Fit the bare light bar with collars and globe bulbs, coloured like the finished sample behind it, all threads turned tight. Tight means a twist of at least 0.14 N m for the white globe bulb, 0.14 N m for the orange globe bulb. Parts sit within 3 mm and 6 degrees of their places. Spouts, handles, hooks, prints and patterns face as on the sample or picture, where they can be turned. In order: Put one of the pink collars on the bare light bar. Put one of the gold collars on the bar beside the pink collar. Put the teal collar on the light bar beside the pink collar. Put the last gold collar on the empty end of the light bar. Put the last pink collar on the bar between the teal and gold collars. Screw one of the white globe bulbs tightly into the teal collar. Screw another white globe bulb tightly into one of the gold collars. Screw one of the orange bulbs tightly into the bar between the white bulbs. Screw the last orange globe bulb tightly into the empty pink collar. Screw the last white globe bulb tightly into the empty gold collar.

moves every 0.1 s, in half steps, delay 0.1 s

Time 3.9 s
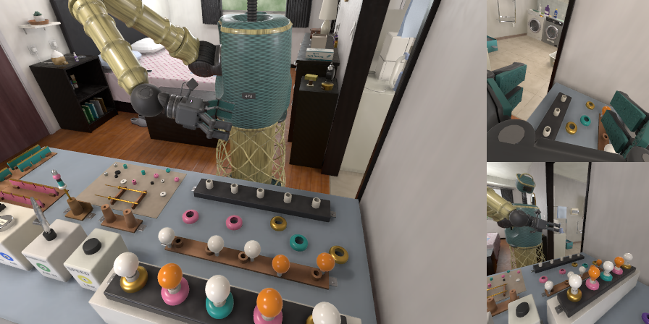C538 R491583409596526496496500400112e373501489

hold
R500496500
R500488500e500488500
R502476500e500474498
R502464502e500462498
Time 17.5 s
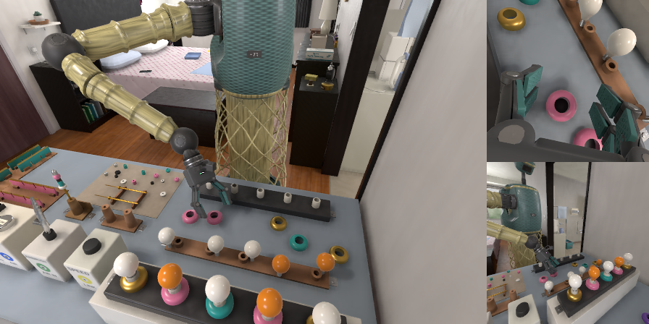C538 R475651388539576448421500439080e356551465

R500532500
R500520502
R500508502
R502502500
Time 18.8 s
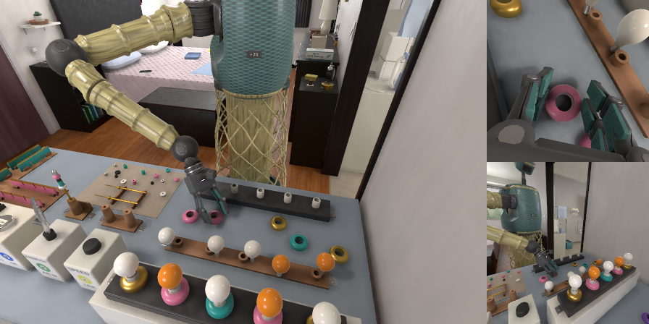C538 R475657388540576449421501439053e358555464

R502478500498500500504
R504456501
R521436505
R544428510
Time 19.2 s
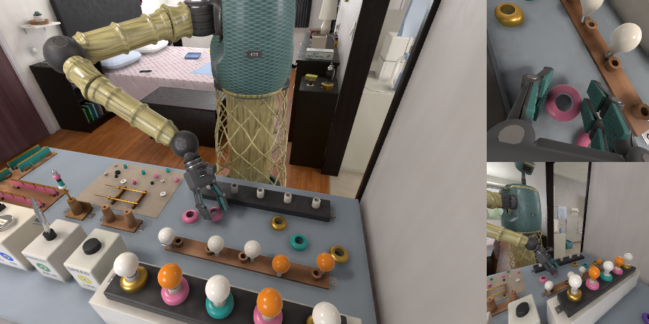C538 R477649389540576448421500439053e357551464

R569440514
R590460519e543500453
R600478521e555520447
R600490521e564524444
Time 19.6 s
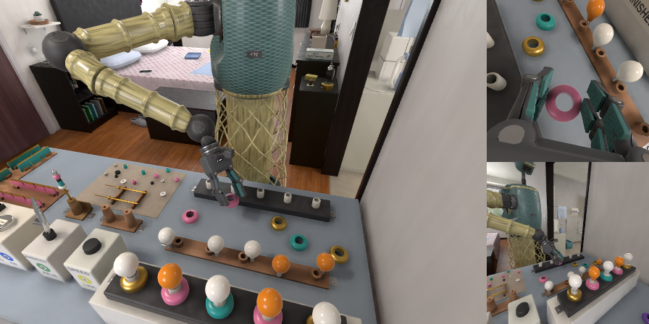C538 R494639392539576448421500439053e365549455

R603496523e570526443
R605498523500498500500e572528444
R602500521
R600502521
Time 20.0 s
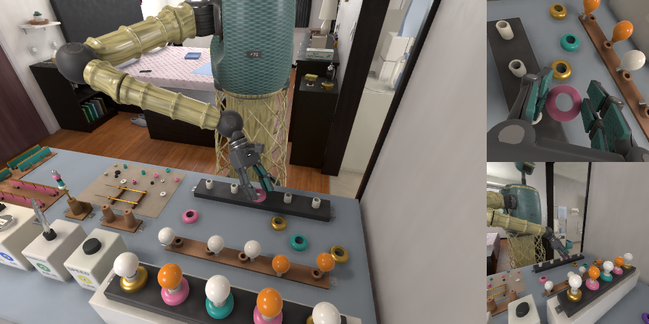C538 R514639396540576449421500439053e377554446

R598504521
R590506519
R567508514
R542510510
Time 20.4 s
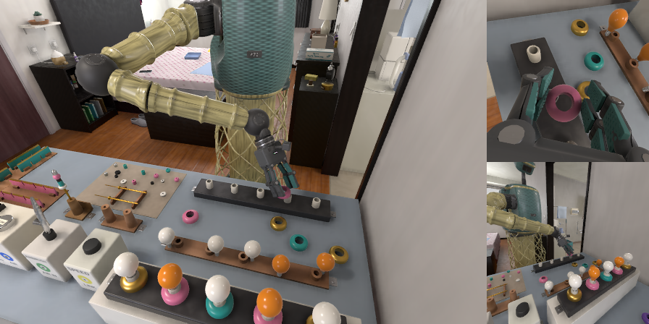C538 R534640400540576449421500439053e395559435

R519508505
hold
hold
hold
R500508502
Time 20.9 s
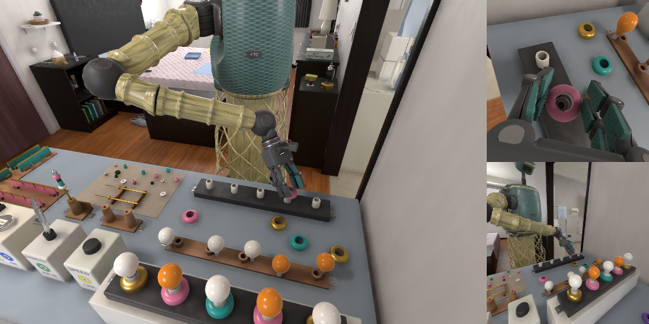C538 R537641401540576449421500439053e400561433

R498520502
R498530502
R500532500
R502530500
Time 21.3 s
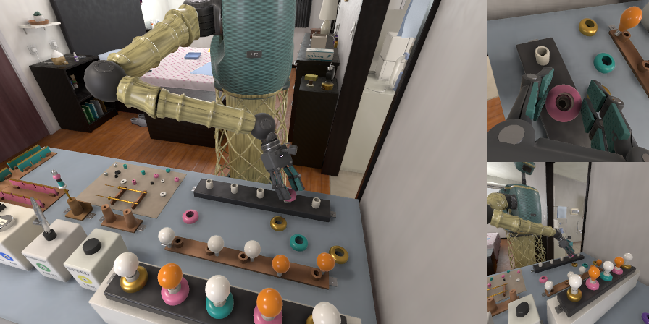C538 R537645402540576449421500439053e400564434

R502526502
R500514502
R500504500
hold
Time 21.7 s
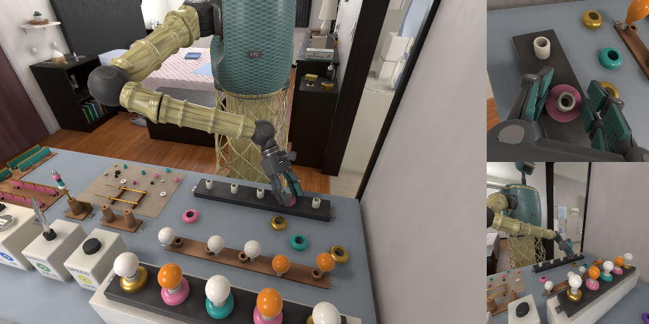C538 R537650402540576449421500439053e401567434

hold
R500500500
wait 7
R500500500500500500515
R500502500
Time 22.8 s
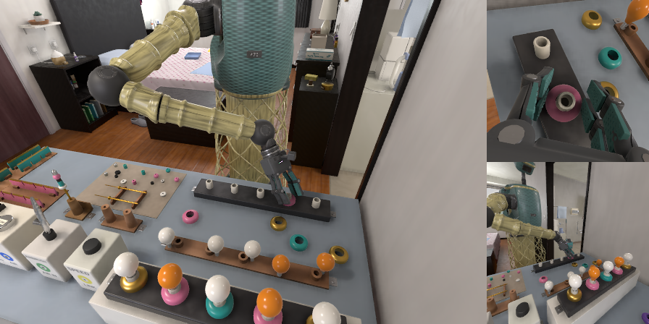C538 R537650402540576449421500439052e401567434

R502502500
hold
R502494500
R501476496
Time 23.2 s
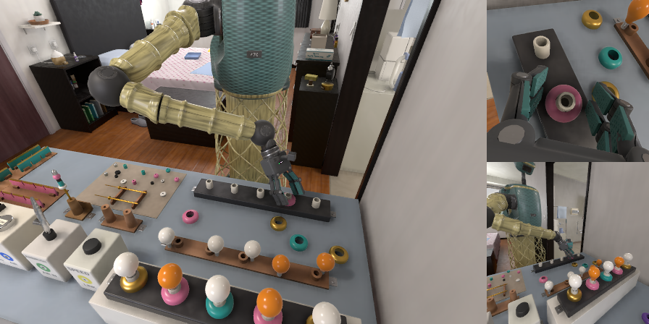C538 R537650402540576449421500439068e401567434

R508460487500502500500
R523456462500506500500
R539462439500510500500
R550478420498512498500
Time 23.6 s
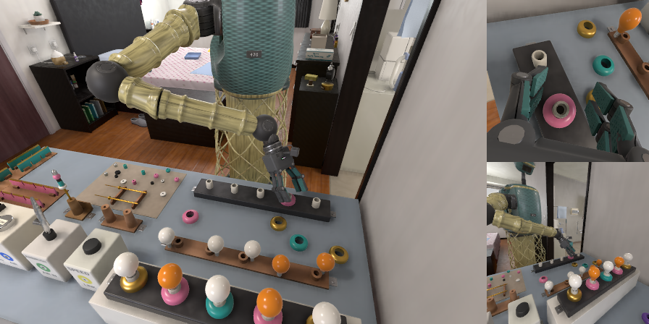C538 R539643398539576448420500440068e403562432

R556492413498512498500
R555498411498512498500
R555498411498514498500e572514481
R557500408498514498500
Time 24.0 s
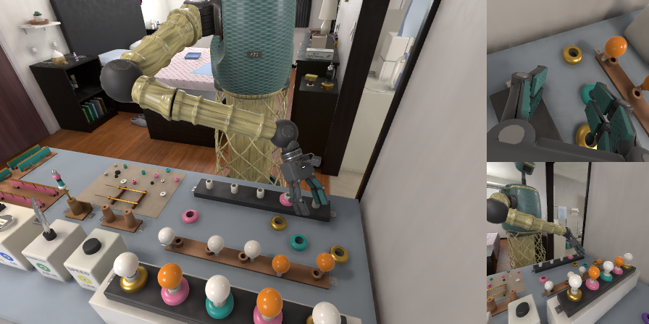C538 R552640377534575443414500449068e421562425

R555502411496512499500
R552510415496512499500
R545520426498512498500
R531528451
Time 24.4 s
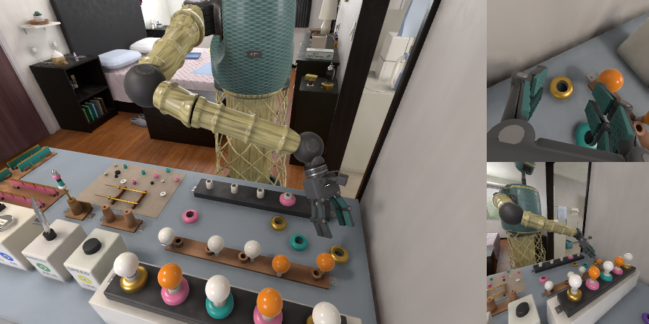C538 R564642358529574439410501457068e438564422

R516530473498502500500
R503518491
R500506500
hold
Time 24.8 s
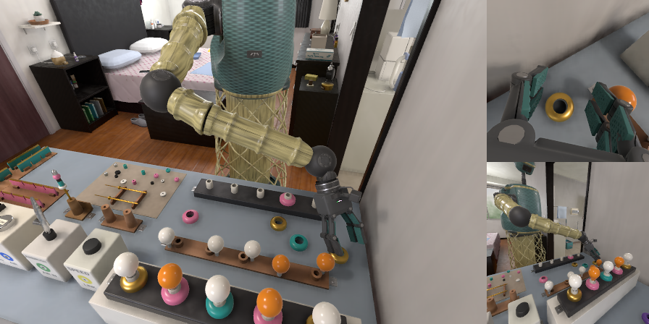C538 R567646353528574438409500459068e442567423

hold
hold
hold
R498500500
R498500500
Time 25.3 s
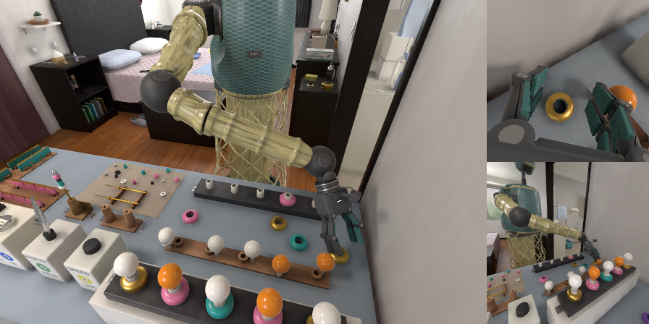C538 R567647353528573438409500459068e442567423

R498500500
hold
hold
R500502500
R502514500
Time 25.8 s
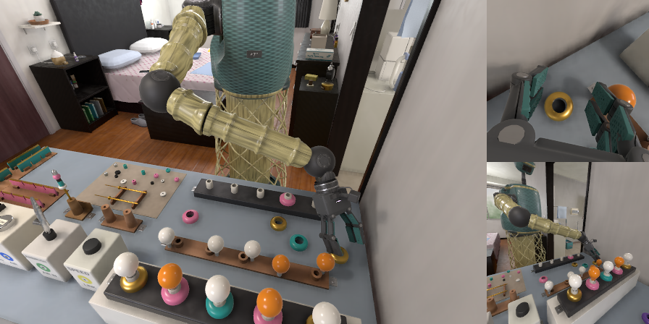C538 R567647353528573438409500459068e442567423

R504530501
R504538501
R502540502
R500532502
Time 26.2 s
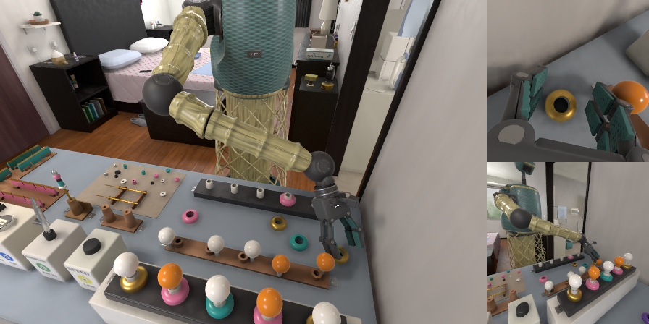C538 R567653353528573438409500459068e444571424

R500522502
hold
hold
hold
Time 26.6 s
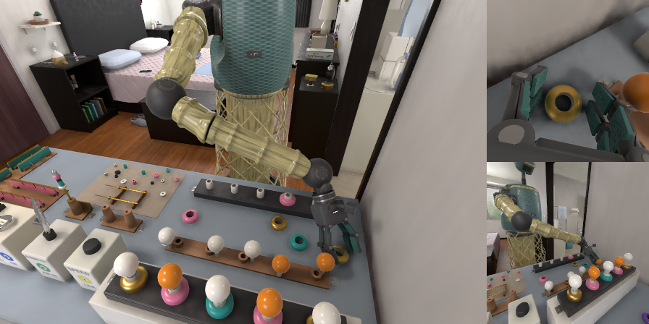C538 R567657353528573438409500459068e444573424

hold
R500500500500500500479
hold
hold
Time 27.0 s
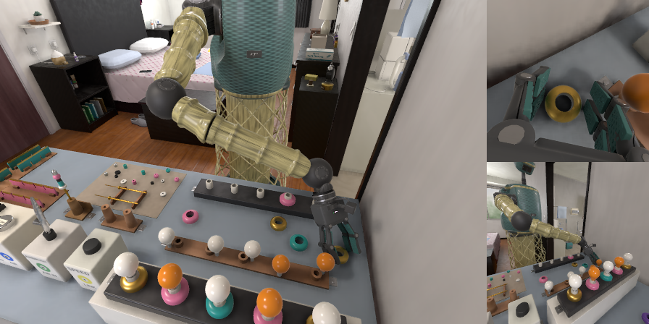C538 R567657353528573438409500459053e444573424

hold
R500496502
R500478502500500500494
R501454504
R497434523500496500500
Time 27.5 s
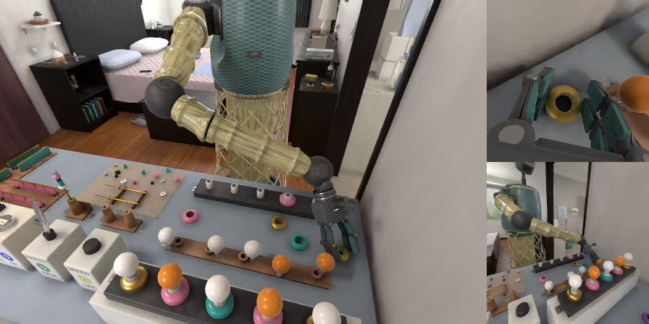C538 R567652353528573438409500459052e443570423

R493426546500492500500e457464496
R486438569500490500500e449470500
R484462592500490500500e448480504
R483482602500490500500e451492508
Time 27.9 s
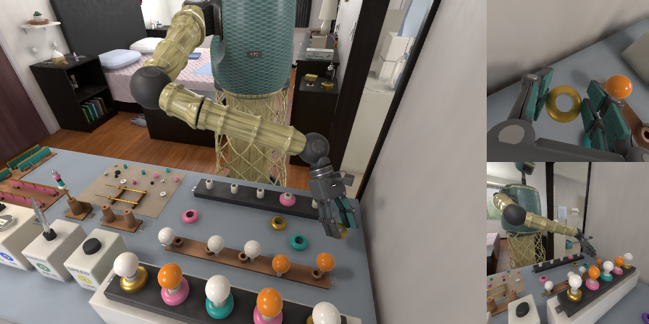C538 R565640365532573440411500454052e436564423

R481494604500490500500e455500509
R483504604500488502500e461508510
R484508595502490502500
R489512573502494500500
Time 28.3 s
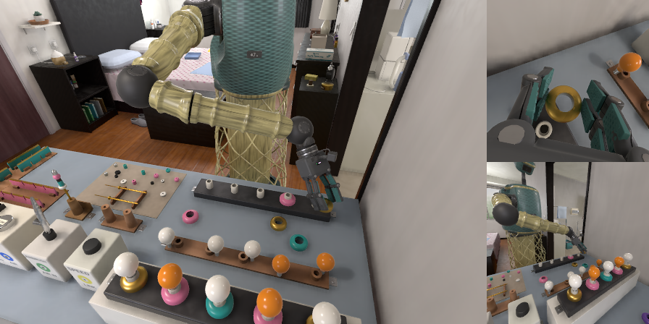C538 R561639387536573442415500447052e426564425

R493514548
R497512523
hold
hold
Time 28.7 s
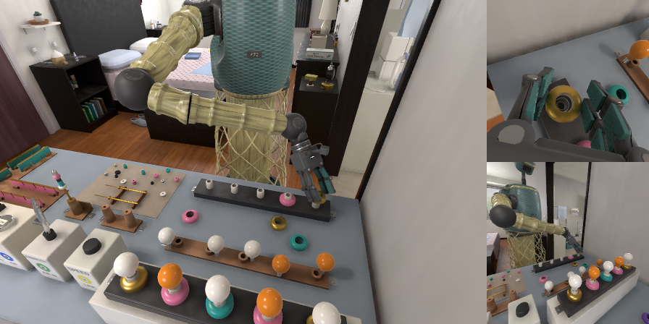C538 R560641395537573443416500445052e423566426

hold
R500508502
R500518502
R500528500
R502532500
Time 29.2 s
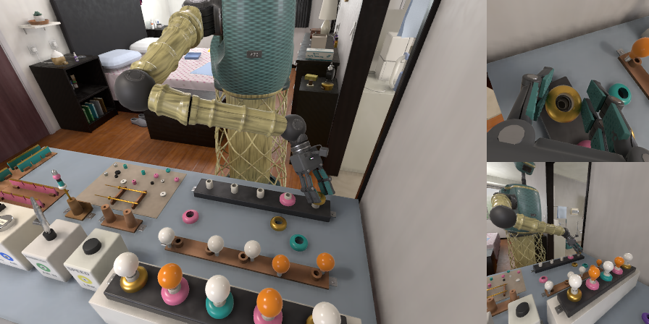C538 R560643396537573443416500445052e423568426

R502532500
R500526502
R500514502
hold
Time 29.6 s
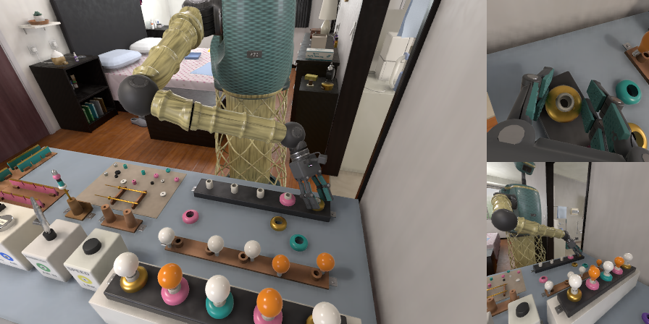C538 R560650395537573443416500445052e424572427

hold
R500500500500500500528
hold
hold
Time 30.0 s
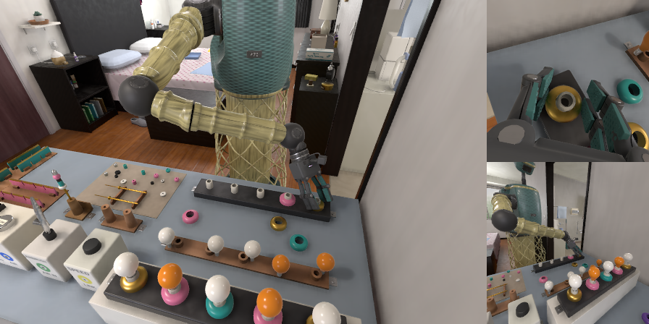C538 R560650396537573443416500445054e424572427

hold
hold
hold
R500490498
R500470498
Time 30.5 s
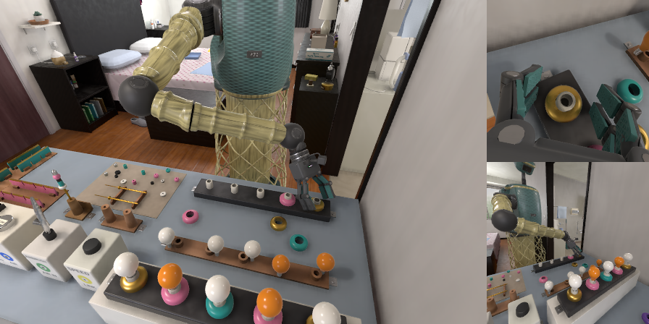C538 R560650396537573443416500445080e424572427

R492456487
R481450470
R468460446502500502500
R457478428
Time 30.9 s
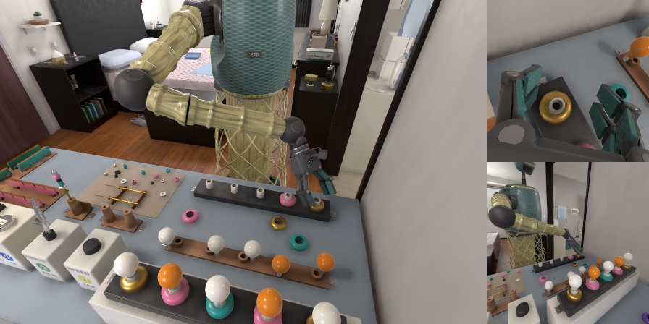C538 R558642392537573443416500445080e421566426

R451490418502498502500
R449498415502500502500e470474505
R451508418502500502500e477486506
R457524428502500502500e486496504
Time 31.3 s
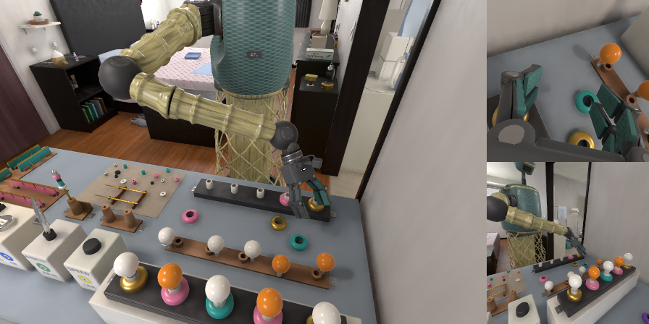C538 R548639375537575444416500445080e415558427

R468530446e494504503
R484534472e500514502
R495526491e502514502
Re500512502
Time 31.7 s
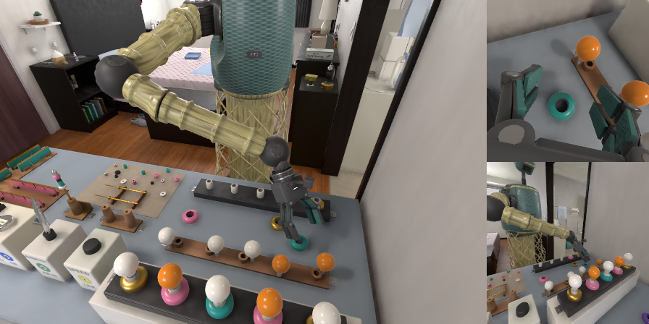C538 R541645363536576445416500445080e413558427

R500502500
hold
R500498500
hold
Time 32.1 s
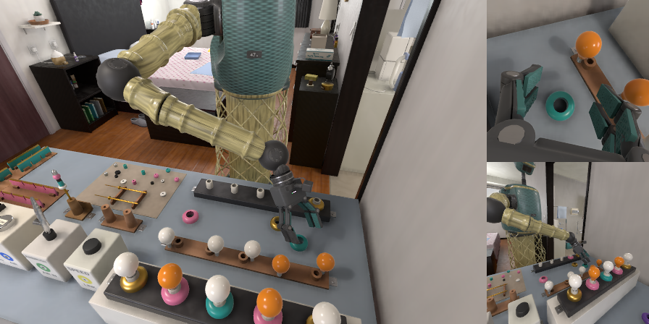C538 R540647363536576445416500445080e413560428

hold
R502498502
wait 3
R500514500
R500530500
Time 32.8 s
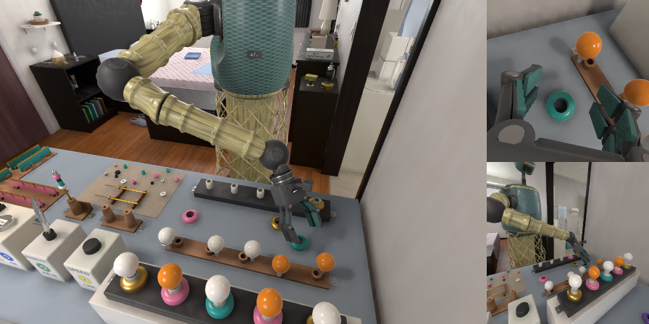C538 R541647363536575445416500445080e413560428

R500540500
R500540498
R500534500
R500520500
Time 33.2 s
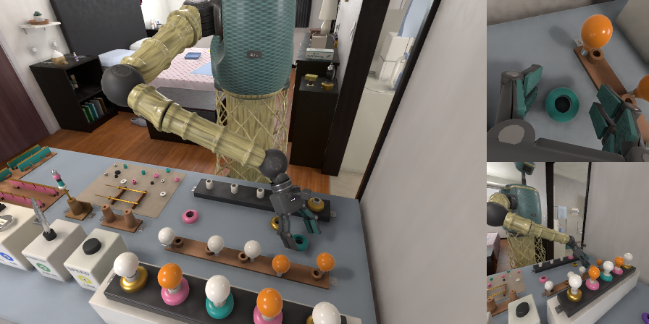C538 R541655363536576445416500445080e414564428

R500508500
hold
hold
R500500500500500500467
hold
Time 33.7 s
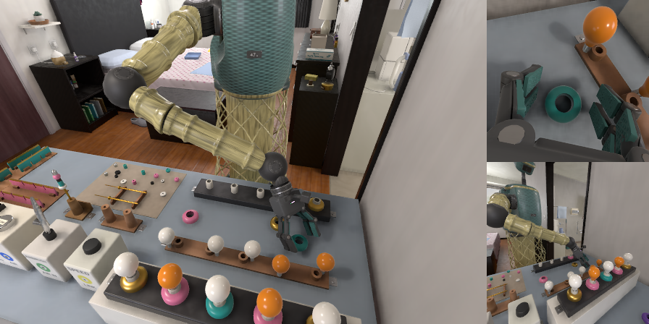C538 R541657363536576445416500445080e415566428

hold
hold
hold
R502500502
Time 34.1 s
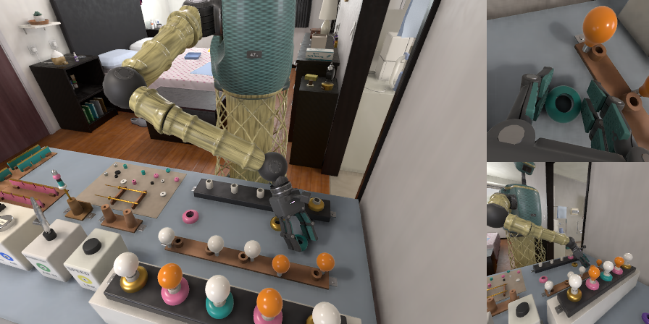C538 R541657363536576445416500445053e415566428

R502496502500500500493
R500480502500500500504
R498458502
R488438516502502500500
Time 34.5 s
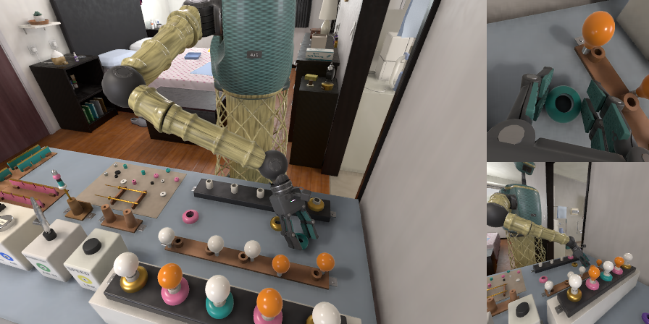C538 R541654363536575445416500445053e414565428

R479428536502504502500
R465438560500504502500e448474516
R455458576500504500500e437492526
R450478584500504500500
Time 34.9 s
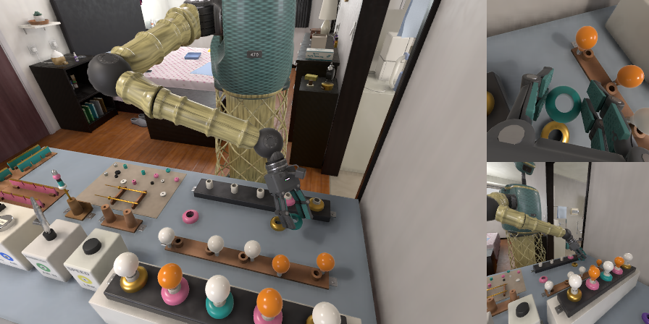C538 R535641373534576445415500447053e407557430

R449492589500506500500
R449500589500506500500
R449502589502504500500
R450504584502504500500
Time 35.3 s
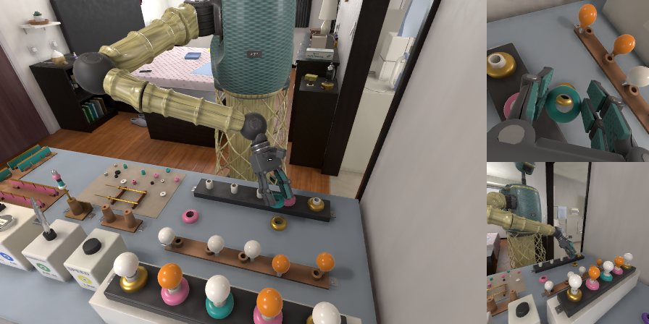C538 R524639391532576443413500451053e393558436

R455508578500504500500
R467512560500504502500
R478512540
R491508518
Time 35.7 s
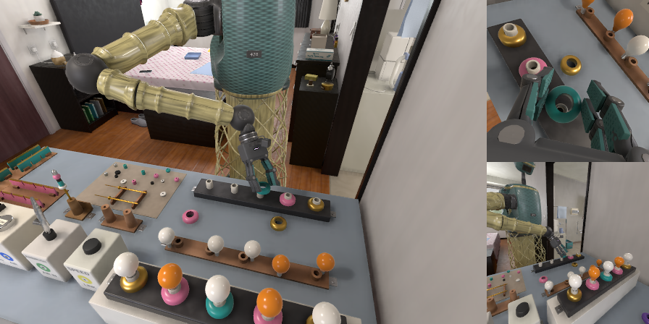C538 R515640406531576442412500453053e383561443

hold
hold
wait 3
R500502500
hold
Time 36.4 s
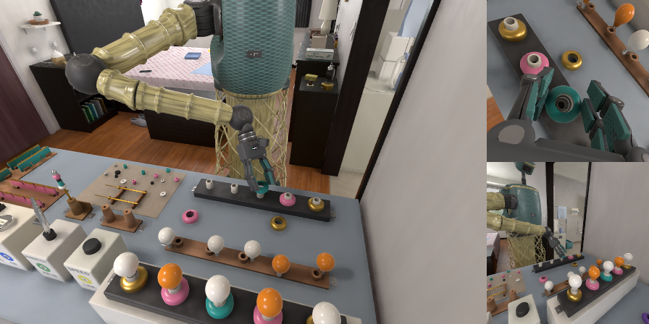C538 R514641407530576443412500453053e382561444

hold
hold
R500508500
R500518500
R502528500
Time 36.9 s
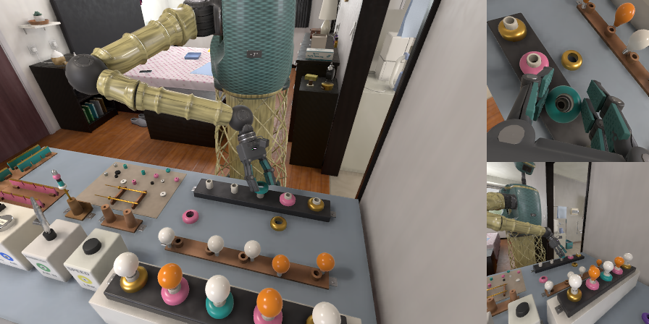C538 R514642407530576443412500453053e382562444

R502532500e503530506
R500530502e501526506
R500524502
R500514502
